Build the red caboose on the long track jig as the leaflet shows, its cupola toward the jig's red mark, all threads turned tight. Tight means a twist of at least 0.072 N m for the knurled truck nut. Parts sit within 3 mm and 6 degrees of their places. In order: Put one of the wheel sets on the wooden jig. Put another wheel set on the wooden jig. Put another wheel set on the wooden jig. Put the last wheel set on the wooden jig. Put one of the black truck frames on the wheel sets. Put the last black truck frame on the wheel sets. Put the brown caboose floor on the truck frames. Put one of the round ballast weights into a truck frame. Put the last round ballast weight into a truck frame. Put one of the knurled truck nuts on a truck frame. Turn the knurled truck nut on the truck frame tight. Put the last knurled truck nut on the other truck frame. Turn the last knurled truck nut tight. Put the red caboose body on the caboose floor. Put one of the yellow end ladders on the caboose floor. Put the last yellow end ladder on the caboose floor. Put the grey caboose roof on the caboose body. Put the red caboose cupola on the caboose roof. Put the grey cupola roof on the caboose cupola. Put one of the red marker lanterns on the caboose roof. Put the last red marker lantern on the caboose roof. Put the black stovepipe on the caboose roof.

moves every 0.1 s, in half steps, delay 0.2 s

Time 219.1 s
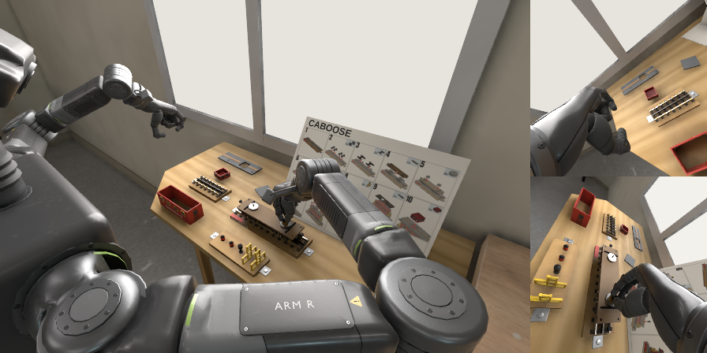C535 R511626381501600502467499595000t511541623i523552624m506552622r490540560l479539555e541572284 L422597451501600500435500424023t517480606i517426607m506456574r490460566l479461559e333578426

R502536494496584502500t505506498m500501501l500501498
R502536494496590502500t505505499i499499500
R502536494496596502500m500502502r499501499l500501499
R502536494496600502500t506507498i499497499m500500501l500501499
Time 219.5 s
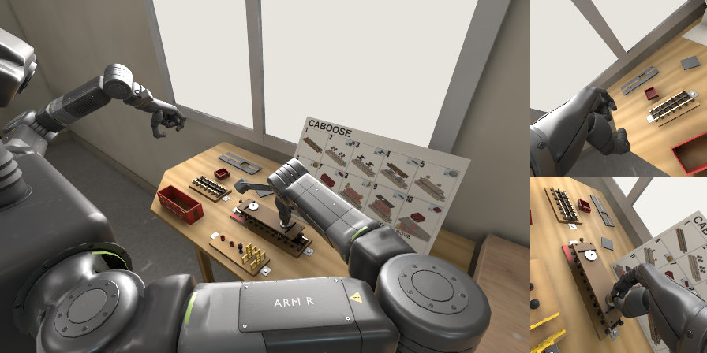C535 R511626381501600501517499599000t510541622i523553624m506552622r490541558l479540552e541572285 L422597451501600500435500424023t517480606i517426607m506456574r490460566l479461559e334578426

R502536494496602502500t506508498r499501499
R500536494496604502500r500501499l500501499
R500534494498592502500t507507498e475522590
R500534494496574502500t507508498r500501499e478514569
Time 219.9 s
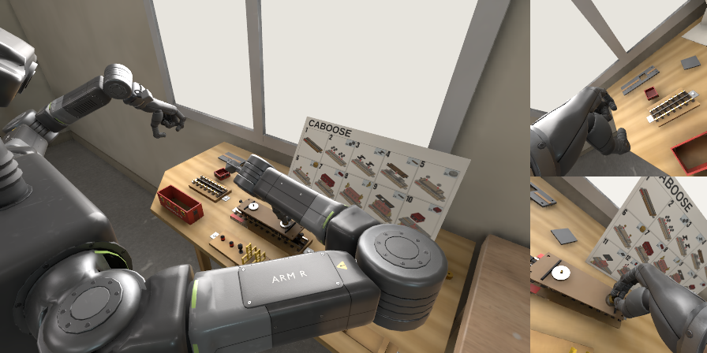C535 R511626381501600501576498565000t509541622i523552624m506553622r490542557l478541551e540574298 L422597452500600500435500424023t517480606i517426607m506456574r490460566l479461559e333578426

R500534494496546502500e485506545
R500534494496522502500t508509498i499497499m500498501e493508520
Ri499497499r500501500
Rm500497501
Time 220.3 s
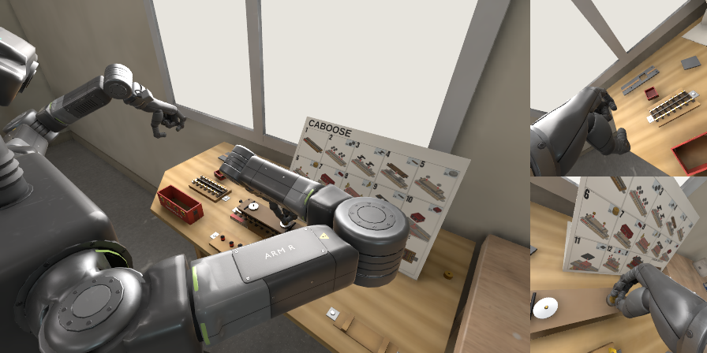C535 R511626381502600501596498526000t507542622i523552624m506554622r490543556l478542551e536574313 L422597452500600500435500424023t517480606i517426607m506456574r490460566l479461559e334578426

hold
R500532492
R500524492t509507498i499498499m500498501
R500516494
R500508494t508506498e500494500
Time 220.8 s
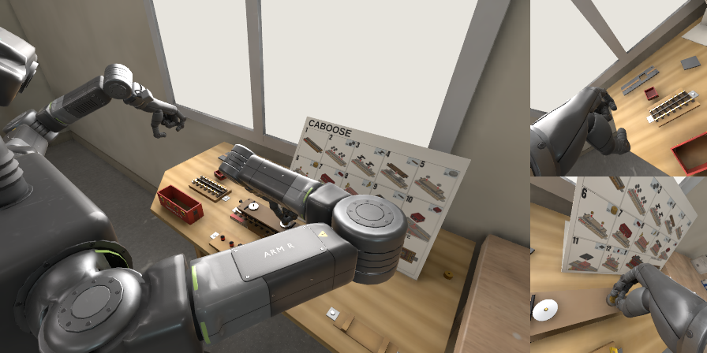C535 R511626381502600500597498526000t507542622i523552624m506554622r490543556l478542551e536574313 L422597452500600500435500424023t517480606i517426607m506456574r490460566l479461559e334578426

R500500494t508506499i499498500m500499502e500486500
R500498494t507500500i500503500m500503502r500499502l500499501e500488500
R500496494t505491501i501509501m500509502r500498506l501498506e500492500
R500488494t503485502i502514501m500513502r500499506e500488500
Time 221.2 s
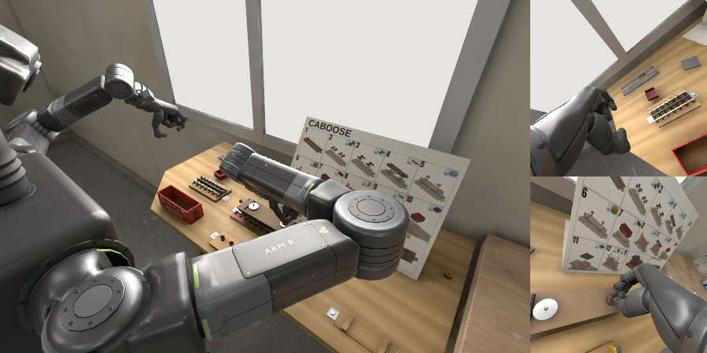C535 R511626381501600499597500526000t512541623i523553625m506554623r490543556l478542551e536572313 L422597452500600500435500424023t517480606i517426607m506456574r490460566l479461559e333578426

R500480496i500512501m500513502r500499504e500476498
R500478498m500507501r500500502e498472500
R500482498m500502500r500500502l500500502e498476500
Rr500500502e500484498
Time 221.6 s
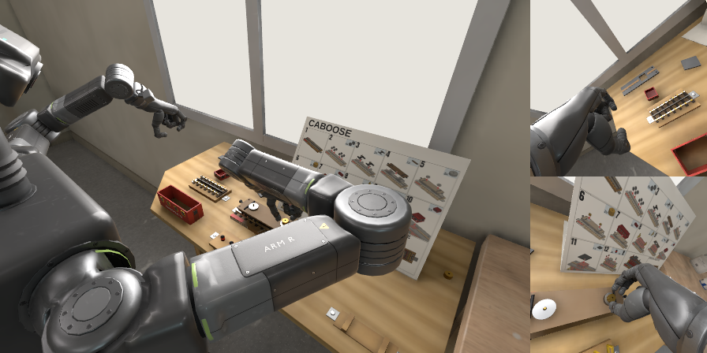C535 R511623381501600499597500525025t515527625i524567625m506568625r490541562l479540557e535567313 L422597452500600500435500424023t517480606i517426607m506456574r490460566l479461559e333578426

Rr500500502
Rl500500501
Rr500499501
Rr500499501
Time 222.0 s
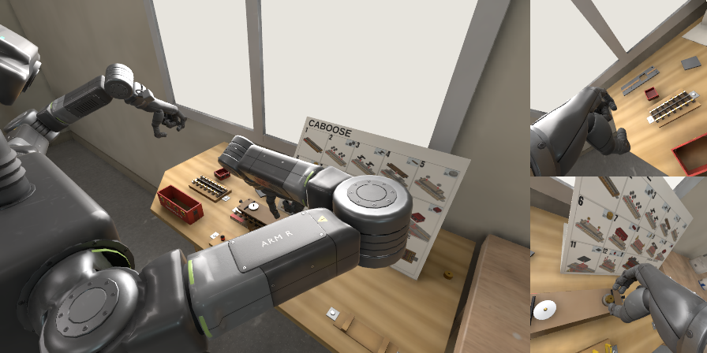C535 R511622381501600499597500525026t515526625i524567625m506568625r490541564l478540558e535565313 L422597452500600500435500424023t517480606i517426607m506456574r490460566l479461559e333578426

R500498498l501499501
Rr500500501
R513490485t500499500i500501500m500501500r500500501
R534480468
R559478448
R580486433
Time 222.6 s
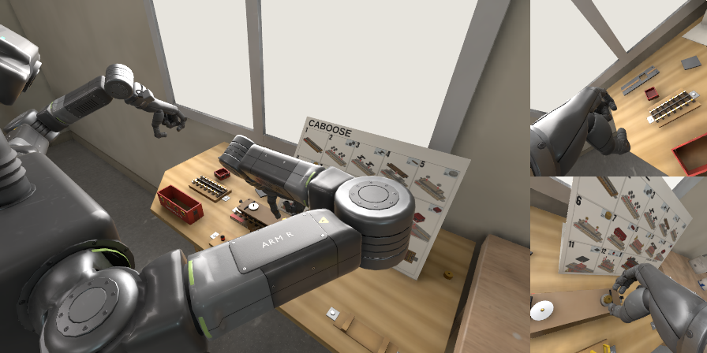C535 R514620378501600499597500525027t515526625i524568625m506568625r490540566l479539560e537565309 L422597452500600500435500424023t517480606i517426607m506456574r490460566l479461559e333578426

R594494424
R598500426e515508379
R598504428e505504383
R600506432500498500500
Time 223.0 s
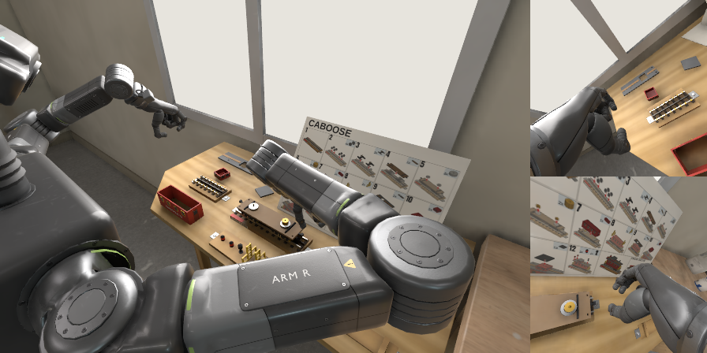C535 R531619364500600499597500525028t515525625i524568625m506568625r490540566l479539560e541566286 L422597452500600500435500424023t517480606i517426607m506456574r490460566l479461559e333578426

R602508436500496500500
R604510438500492500500
R607512442500488500500
R607516448500484500500
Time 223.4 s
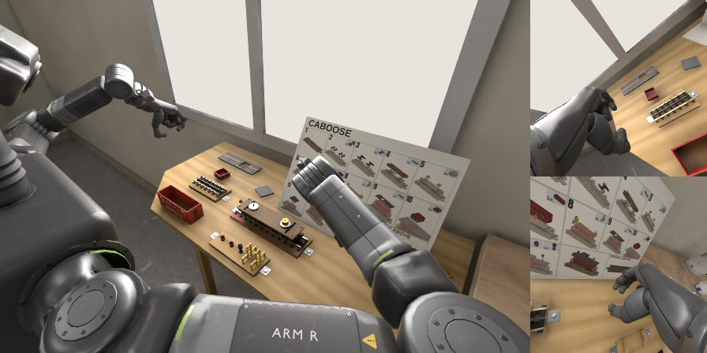C535 R550620353500600499596500528028t515525625i524568625m506568625r490540566l479539560e540568270 L422597452500600500435500424023t517480606i517426607m506456574r490460566l479461559e333578426

R610516455500480498500
R612518461502476498500e488504463
R614520471502470500500
R615522483502464500500
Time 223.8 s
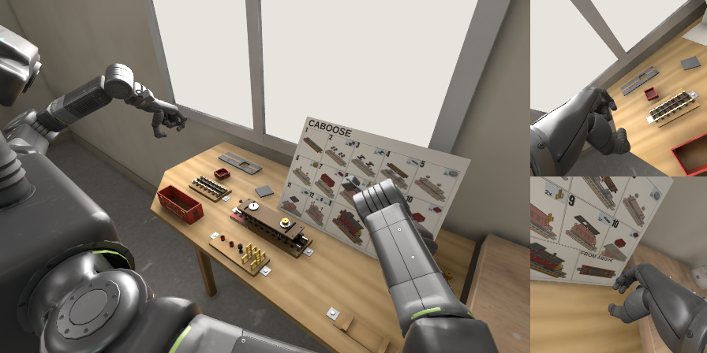C535 R575624341500600499591501541028t515525625i524568625m506568625r490540566l479539560e536571254 L422597452500600500435500424023t517480606i517426607m506456574r490460566l479461559e333578426

R611528505500458498500
R606532528500454498500
R585532543500460498500
R559530549502468498500
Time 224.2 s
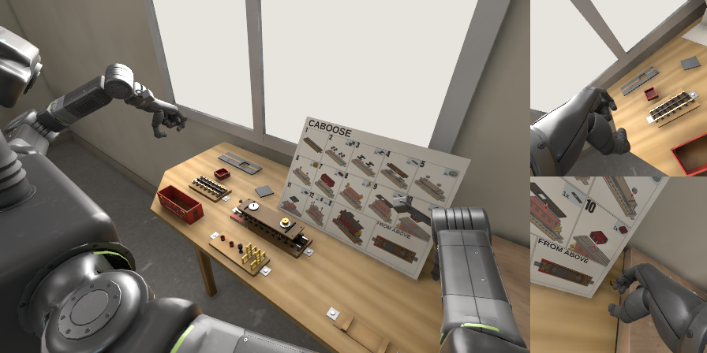C535 R598630341500600499576501565028t515525625i524568625m506568625r490540566l479539560e538573260 L422597452500600500435500424023t517480606i517426607m506456574r490460566l479461559e333578426

R528524538502480498500
R507516520500490500500
R498508506
hold
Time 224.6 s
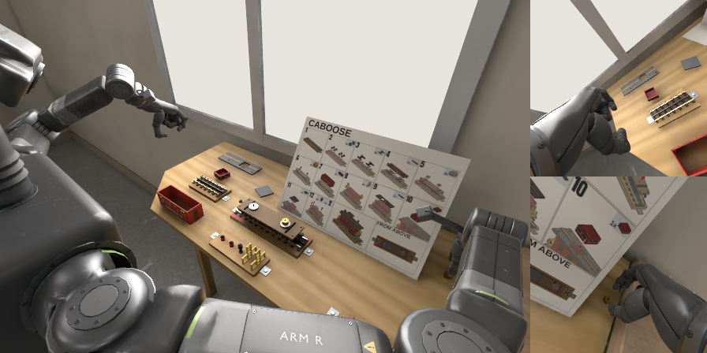C535 R607635348500600500565500576028t515525625i524568625m506568625r490540566l479539560e540576270 L423597452500600500435500424023t517480606i517426607m506456574r490460566l479461559e333578426

hold
hold
hold
hold
R496496500
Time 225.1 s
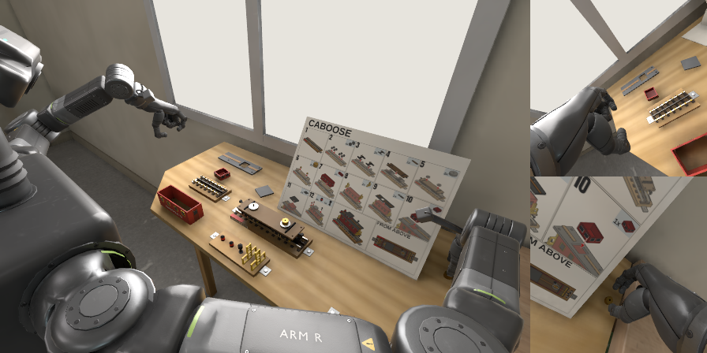C535 R607636348500600499564501576028t515525625i524568625m506568625r490540566l479539560e541576272 L423597452500600500435500424023t517480606i517426607m506456574r490460566l479461559e333578426

R494496502
hold
hold
hold
hold
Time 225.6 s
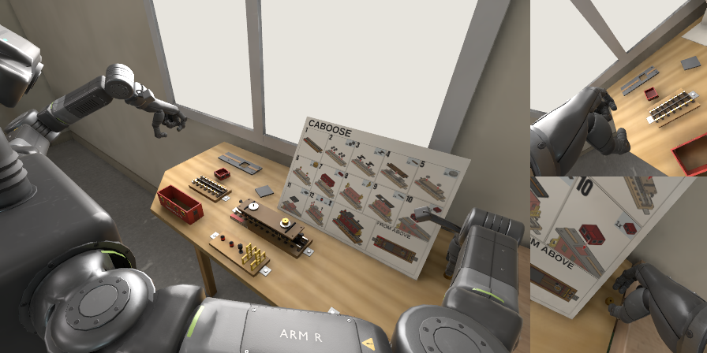C535 R606636349500600499564501576028t515525625i524568625m506568625r490540566l479539560e541576272 L423597452500600500435500424023t517480606i517426607m506456574r490460566l479461559e333578426

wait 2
R500508496
R500520494
R500528496502500500500
R500526498t500504500i500497500m500497500
R500518498t500506500i500495500m500495500
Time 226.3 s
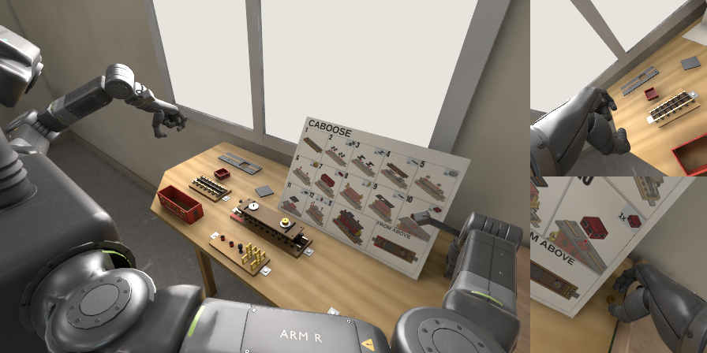C535 R607640348500600500564500576028t515525625i524568625m506568625r490540566l479539560e540578272 L423597452500600500435500424023t517480606i517426607m506456574r490460566l479461559e333578426

R498510498t500506500i500495500
Rt500505500i500495500m500495500
Rt500505500i500495500m500495500
Rt500506500i500495500m500495500
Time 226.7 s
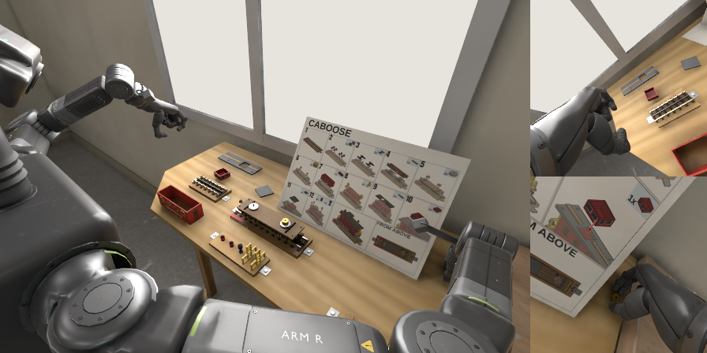C535 R607643348500600500564500576018t515531625i524563625m506564625r490540566l479539560e540579272 L423597452500600500435500424023t517480606i517426607m506456574r490460566l479461559e333578426

R500498500t500506500i500495500m500495500
Rt500503499i500499500m500499500
Rt500507497i499497498m500498498r500500499l500500499
Rt501512496i499496498m500496497r500500497l500500497
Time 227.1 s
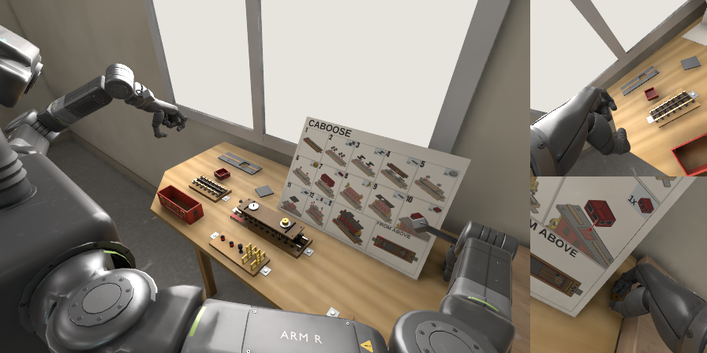C535 R607643348500600500564500576011t515533626i524559626m506560626r490540566l479539560e540579272 L422597452500600500435500424023t517480606i517426607m506456574r490460566l479461559e333578426

Rt501513496i499494498m500494497l501500497
Rr500500497
Rr500500497l501501497
hold
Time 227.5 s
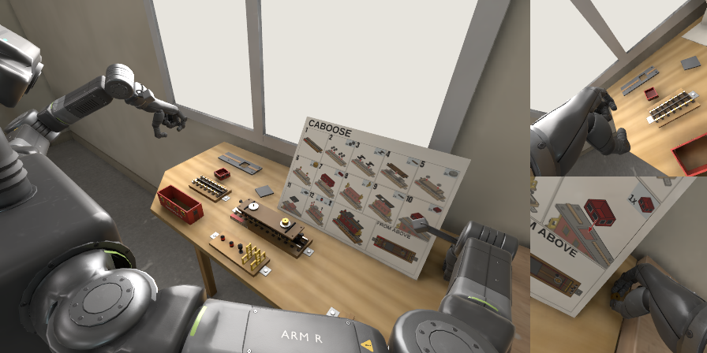C535 R607643348500600500564500576010t515535624i524559625m506560625r490540563l479539557e540579272 L423597452500600500435500424023t517480606i517426607m506456574r490460566l479461559e333578426

Rr500500497
Rr500500497l500500498
hold
Rr500501497l500500498
hold
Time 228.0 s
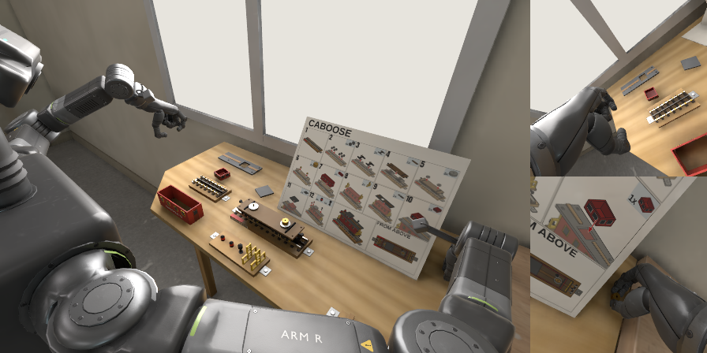C535 R607643348500600500564500576010t515535625i524559625m506560625r490540560l479540554e540579272 L423597452500600500435500424023t517480606i517426607m506456574r490460566l479461559e333578426

hold
Rr499501499l500501499
hold
R500498498
Rr500501499l500501499
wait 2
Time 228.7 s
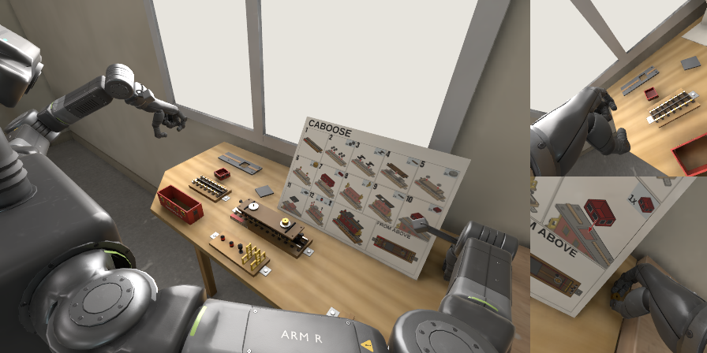C535 R607643348500600500565500576010t515535625i524559625m506560625r490542557l479541552e540579272 L423597452500600500435500424023t517480606i517426607m506456574r490460566l479461559e333578426

R498490498
R498480498e500486498
R498466500
R498456498
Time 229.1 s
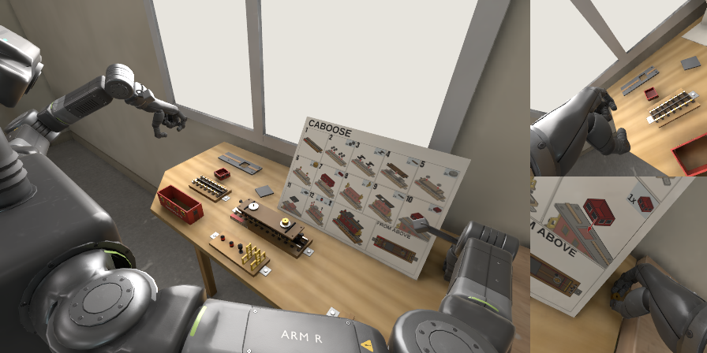C535 R607642348500600500564500576010t515535625i524559625m506560625r490542556l478542551e540578272 L423597452500600500435500424023t517480606i517426607m506456574r490460566l479461559e333578426

R493436486500490500500
R485418477500476500500
R464414468500456500500
R442426469500440500500
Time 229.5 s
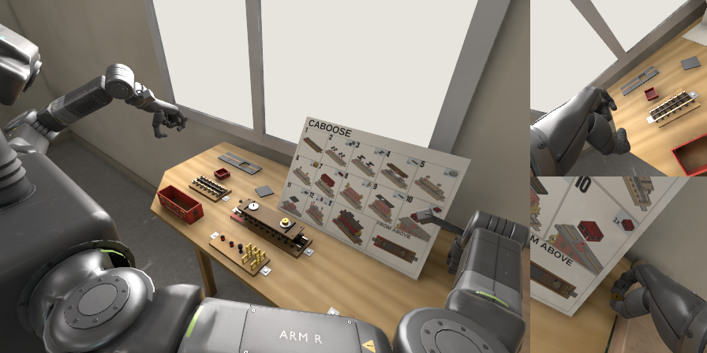C535 R606634347500600500563500578010t515535625i524559625m506560625r490542556l478542551e540575270 L423597452500600500435500424023t517480606i517426607m506456574r490460566l479461559e333578426

R425444480500432500500
R410456495500430500500
R399468512500430502500e495492484
R391474525500432502500
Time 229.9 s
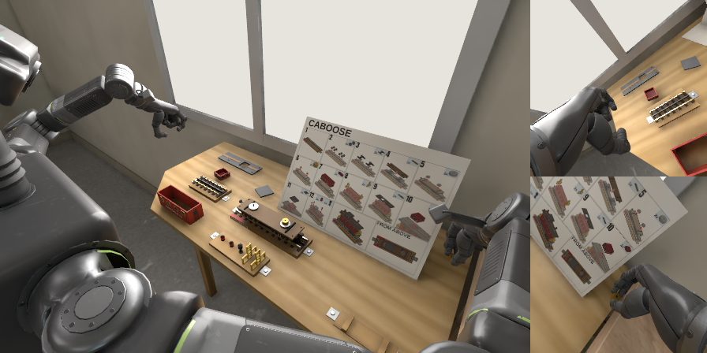C535 R594618341501600500524500597010t515535625i524559625m506560625r490542556l478542551e538573260 L423597452500600500435500424023t517480606i517426607m506456574r490460566l479461559e333578426

R388480537500434502500
R386484543500436502500
R385490549500438502500
R387492553500440502500e508496540
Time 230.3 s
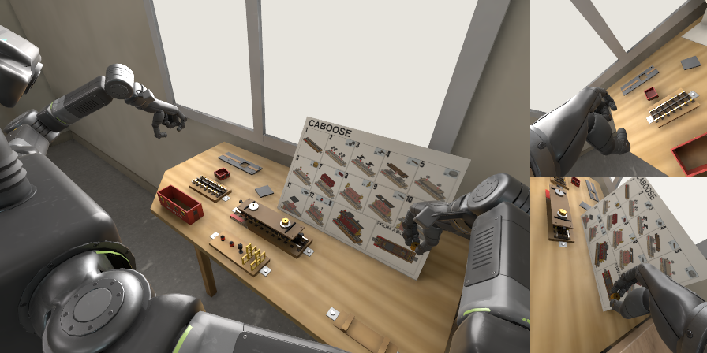C535 R573613347500600501477500597010t515535625i524559625m506560625r490542556l478542551e538572261 L422597452500600500435500424023t517480606i517426607m506456574r490460566l479461559e333578426

R389494555500442502500e511494553
R391494557500444502500e510496560
R391498559500446502500e508500566
R395498560502448500500e507500576
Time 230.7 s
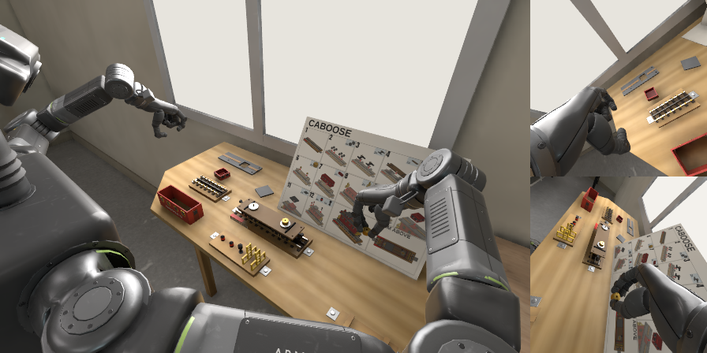C535 R550612358500600501439499579010t515535625i524559625m506560625r490542556l478542551e540571271 L423597452500600500435500424023t517480606i517426607m506456574r490460566l479461559e333578426

R396500562502446500500e503502586
R396500564502446500500e498502596
R396500564500444502500e490502605
R400504564500444502500e483502611
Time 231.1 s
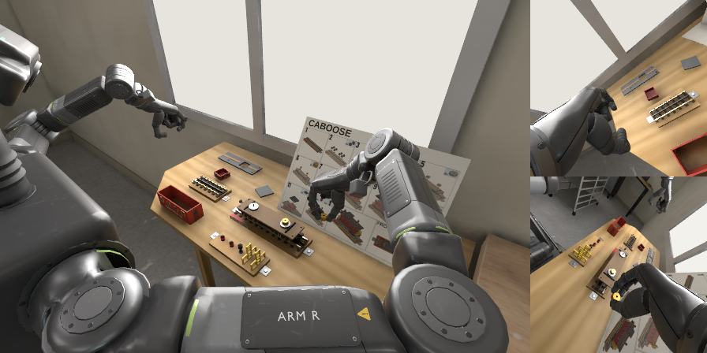C535 R528612371499600501414499550010t515535625i524559625m506560625r490542556l478542551e541571288 L422597452500600500435500424023t517480606i517426607m506456574r490460566l479461559e333578426

R402508566502444500500e473504618
R402510568502442500500e461504623
R404512570502438500500e446506629
R412520567502438500500e434508628
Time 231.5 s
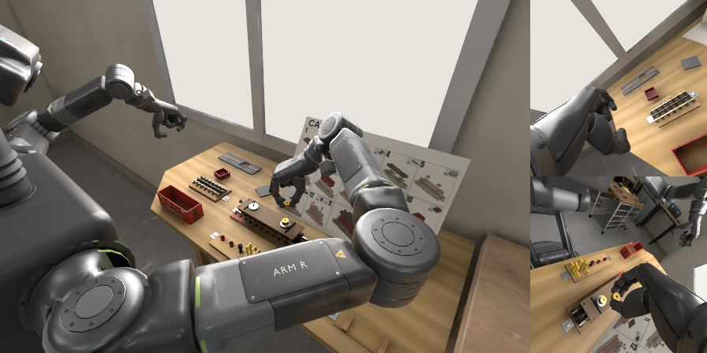C535 R510613383498600501402498517010t515535625i524559625m506560625r490542556l478542551e538572306 L422597452500600500435500424023t517480606i517426607m506456574r490460566l479461559e333578426

R431526554502448500500
R454534537502460500500
R477530517502478500500
R494522504
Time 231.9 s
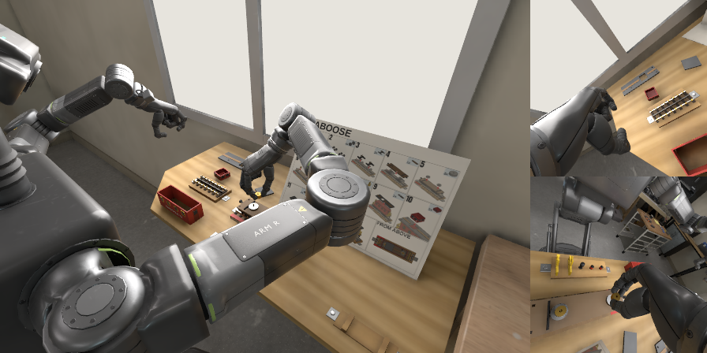C535 R492618397498600501403498476010t515535625i524559625m506560625r490542556l478542551e526573331 L422597452500600500435500424023t517480606i517426607m506456574r490460566l479461559e333578426

R502514498
R502508496
R500502498
R500500498
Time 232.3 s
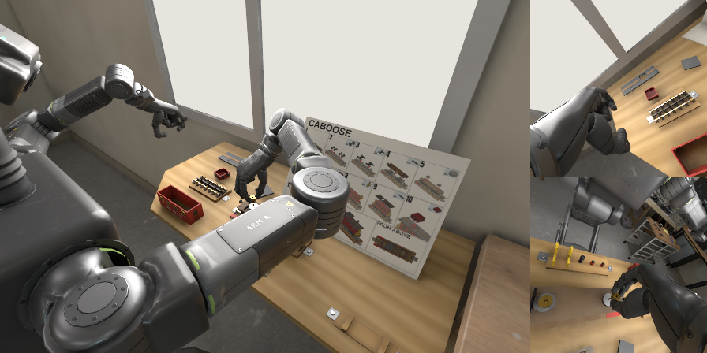C535 R490623400498600501406499466010t515535625i524559625m506560625r490542556l478542551e522576336 L422597452500600500435500424023t517480606i517426607m506456574r490460566l479461559e333578426

hold
hold
hold
hold
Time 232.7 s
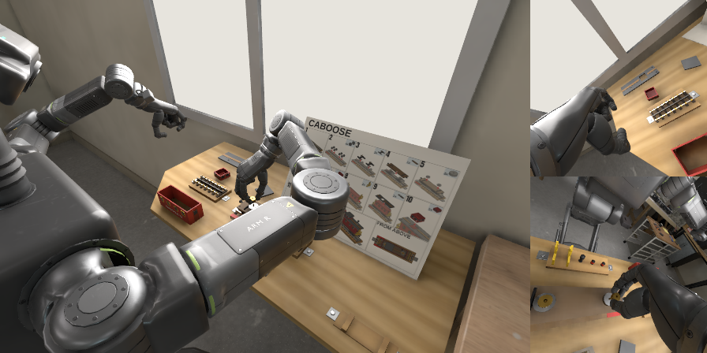C535 R490624400498600501406499466010t515535625i524559625m506560625r490542556l478542551e522577336 L422597452500600500435500424023t517480606i517426607m506456574r490460566l479461559e333578426

hold
R502496496
hold
R502498496
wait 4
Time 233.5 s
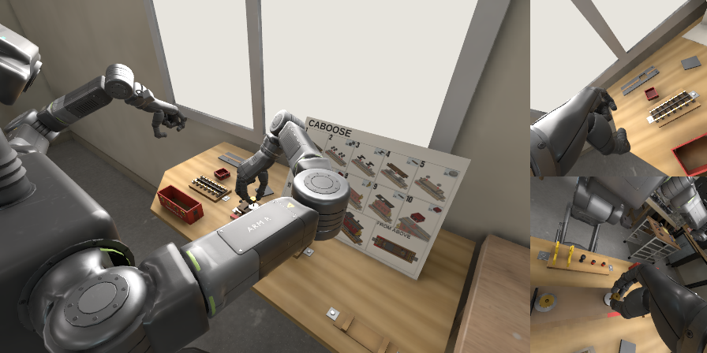C535 R490624400498600501406499466010t515535625i524559625m506560625r490542556l478542551e522577335 L422597452500600500435500424023t517480606i517426607m506456574r490460566l479461559e333578426

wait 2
R500500498496500500500
R500502498494500500500
R500506498
R500508498498500500500
R500508496
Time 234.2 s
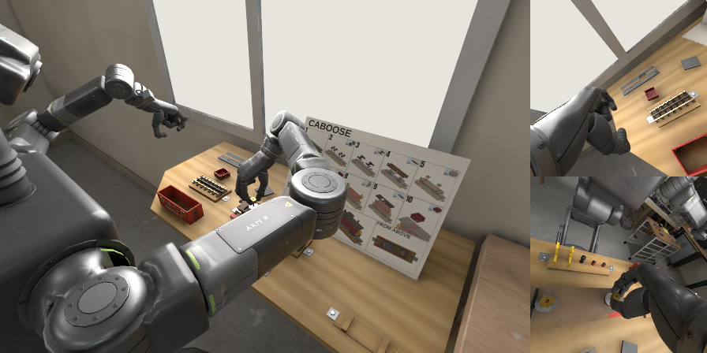C535 R490625400498600499406497467010t515535625i524559625m506560625r490542556l478542551e521577337 L422597452500600500435500424023t517480606i517426607m506456574r490460566l479461559e333578426

R500506496
R500504496t502511497i498494498r500501500
R500502498
hold
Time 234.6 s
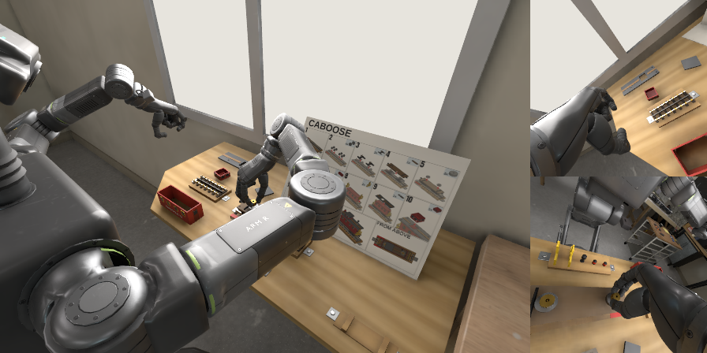C535 R490626400498600498406497466010t515535625i524559625m506560625r490542556l478542551e521578337 L422597452500600500435500424023t517480606i517426607m506456574r490460566l479461559e333578426

hold
Rt501508497i500496498m500497499
hold
hold
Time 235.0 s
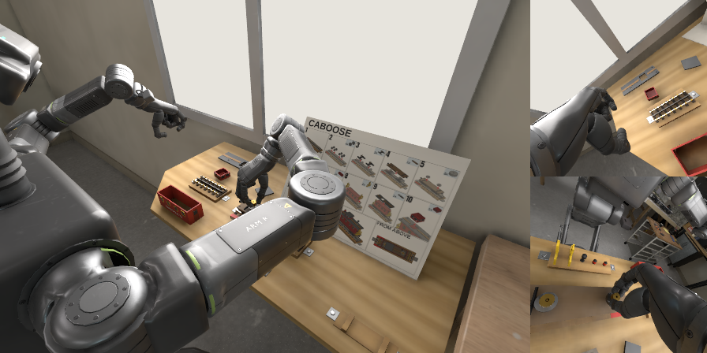C535 R490627400498600498406497467010t516535625i523559625m506560625r490543556l478542551e521578337 L422597452500600500435500424023t517480606i517426607m506456574r490460566l479461559e333578426

Rt500508498
R500500496t500511497i498494498m500495498
Rt500512497
R502502496
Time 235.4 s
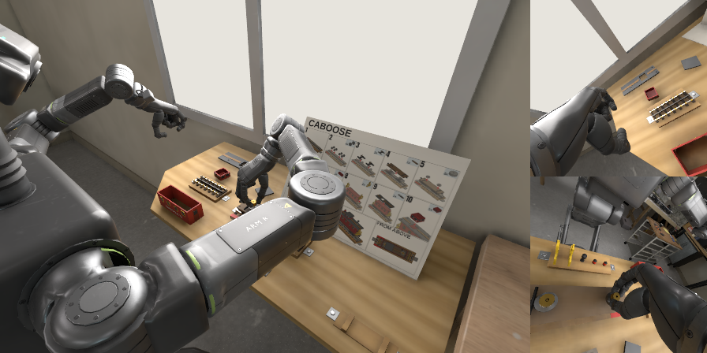C535 R490627400498600498406497467010t516534624i524559625m506560625r490543556l478542551e521578337 L422597452500600500435500424023t517480606i517426607m506456574r490460566l479461559e333578426

R502502498498500498500
hold
hold
R500498496500510500500
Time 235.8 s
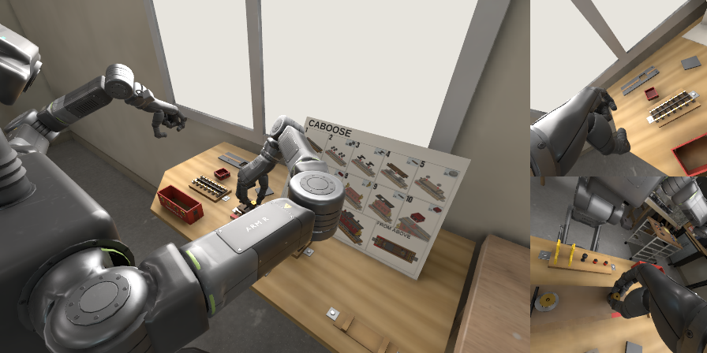C535 R490627400498600497406498466010t516535625i523559625m506560625r490543556l478542551e521579337 L422597452500600500435500424023t517480606i517426607m506456574r490460566l479461559e333578426

R500498496500528500500e521498475
R500498496502556500500
R500498496502588500500e555498423
R500500494500608500500t501512496m500494497
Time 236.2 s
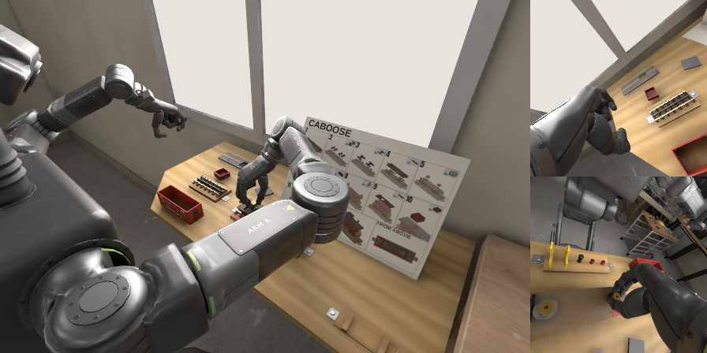C535 R490627399499600497401498486010t515535625i523559625m506560625r490543556l478542551e525579332 L422597452500600500435500424023t517480606i517426607m506456574r490460566l479461559e333578426

R500498494500612502500t502514495i499493498m500493497e552480405
R500498496502606502500t502517494i499491497m500491496e539458420
R498498498502592500500t502516494e523428445
R498498498502578500500e504400470
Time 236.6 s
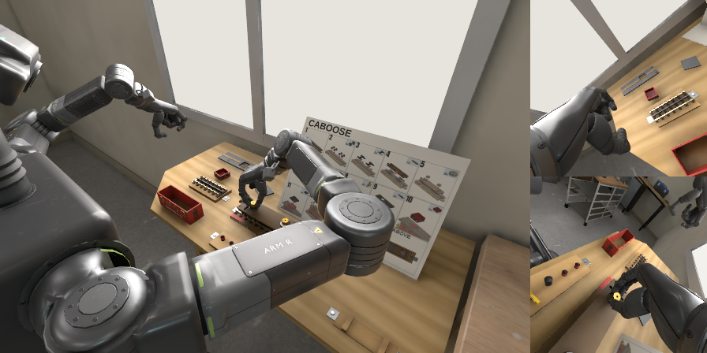C535 R490627399497600499419498558009t515535624i524559625m506560625r490543556l478542551e535574314 L422597452500600500435500424023t517480606i517426607m506456574r490460566l479461559e333578426

R498498498500570500500e491392487
R500498496500566500500
R498498496500560500500e482438505
R498498496500558502500
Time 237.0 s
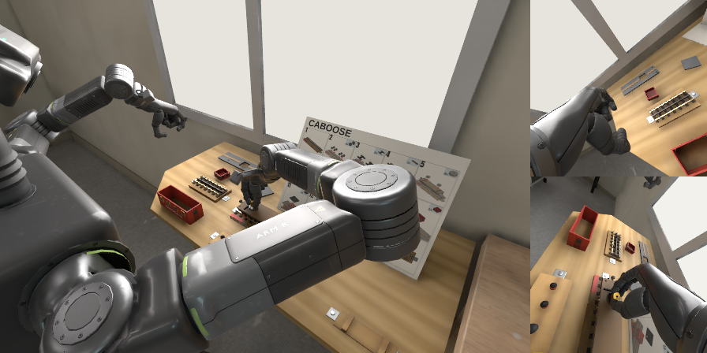C535 R489627399498600501458498591009t515535624i524558625m507560625r490543556l478542551e534554311 L422597452500600500435500424023t517480606i517426607m506456574r490460566l479461559e333578426

R498498496500560502500
R498498498500568500500
R498498500500580500500
R498498500502590500500
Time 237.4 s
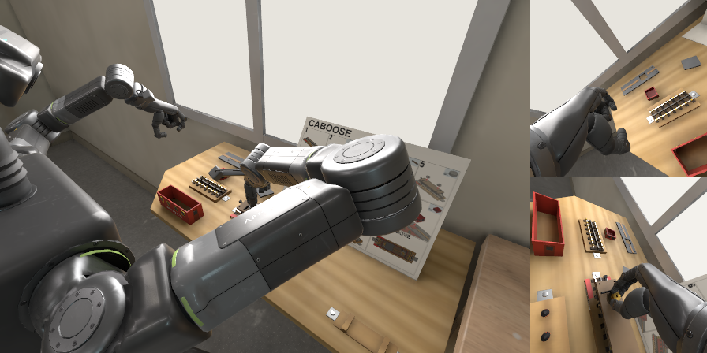C535 R489627399498600501493498600009t515535624i524558625m507560625r490543556l478542551e532549312 L422597452500600500435500424023t517480606i517426607m506456574r490460566l479461559e333579426

R500498500502602500500e464504570
R498498502500614500500e443496592
R500498502500620500500
R498498500500620498500e431512592
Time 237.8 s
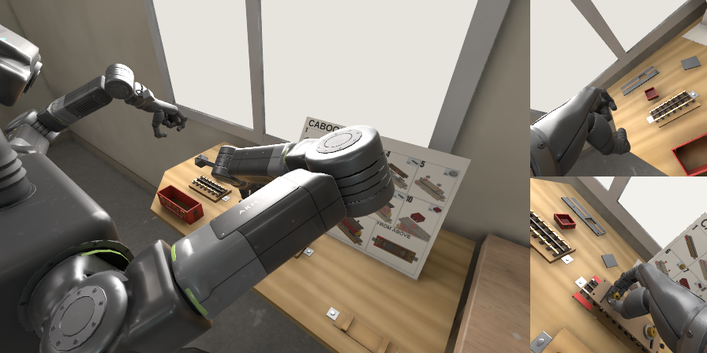C535 R489627399499600503563498577009t515535624i524558625m507560625r490543556l478542551e525550326 L422597452500600500435500424023t517480606i517426607m506456574r490460566l479461559e333578426

R500498500498620500500
R500498498498610500500t502511497i499496499m499494498e438524570
R500498498498586500500t501503500i500499500m500499500
R500498498498558500500t500499500i500501500m500501500
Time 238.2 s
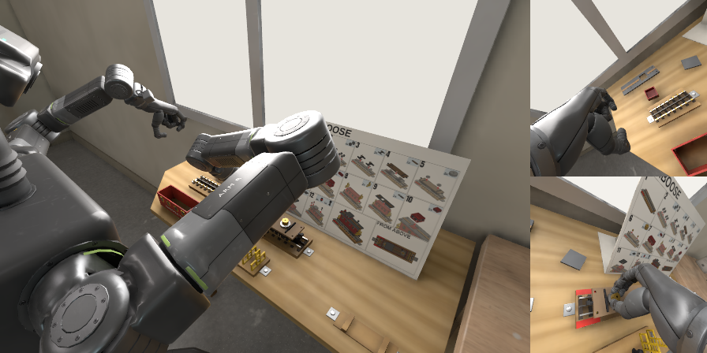C535 R489627400502600503600498507009t515535624i524558625m507560625r490543556l478542551e513554342 L422597452500600500435500424023t517480606i517426607m506456574r490460566l479461559e334578426

R500498496498530500500t500499500i500501500m500502500
R500498496498506500500t500498499i500502499m500502499
R502498496498480504500t500498500i500503500m500502500
R504498496496456506500t500497500i500504500m500503500
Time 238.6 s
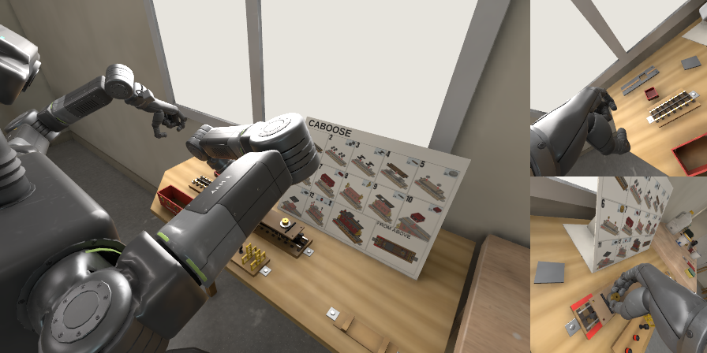C535 R489627400503600501598497481014t515533625i524560625m506562625r490543556l478542551e509556346 L422597452500600500435500424023t517480606i517426607m506456574r490460566l479461559e334578426

R502498494496422504500i500503500m500501500e536474460
R502498496498396500500i500501500
R500498496500382500500t500499500r500498502l500499502
R500498496502382502500i499501500m500501500r500497504l500499503e563490418
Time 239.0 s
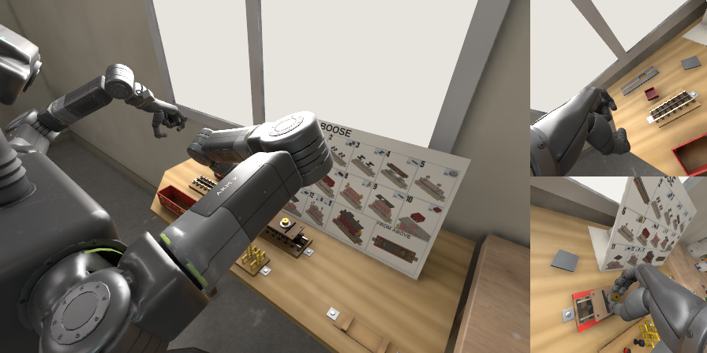C535 R489628400500600499595500531019t515530625i524563625m507564625r490543556l478542551e516552338 L422597452500600500435500424023t517480606i517426607m506456574r490460566l479461559e334578426

R502498496502382502500r500498507l501497504
R502498496500384500500l501499505
R500496498500398500500i500501501r500500504e540506431
R500498498502410502500l500500503e523492449
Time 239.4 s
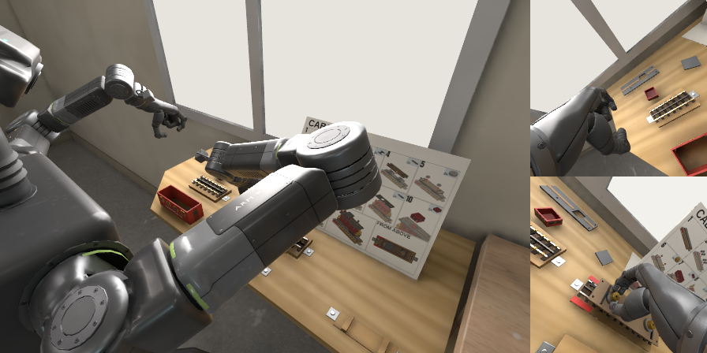C535 R489628399501600499541501591020t515529624i524564625m507565625r490540562l479539555e529552321 L422597452500600500435500424023t517480606i517426607m506456574r490460566l479461559e334579426

R502498498502420502500r500500502e508480467
R502498498500430502500r500500502l500500502
R502496500500436500500
R502496500502440500500e519542485
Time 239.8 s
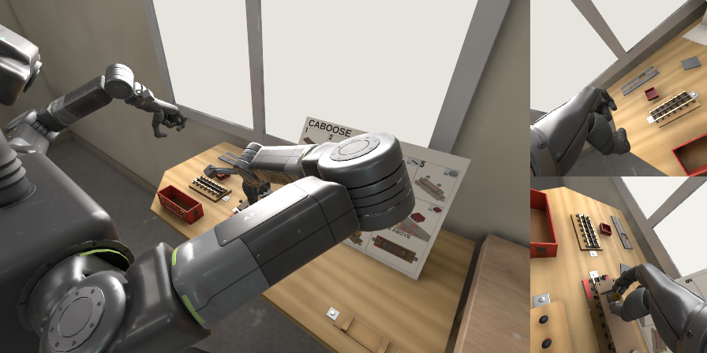C535 R489628399501600500489501599021t515529625i524565626m507565625r490540565l479539558e531550314 L422597452500600500435500424023t517480606i517426607m506456574r490460566l479461559e333578426

R502498498502436500500e527586486
R502500496500430500500e524616497
R502498498500424500500e511620509
R502500498500416500500e492616533
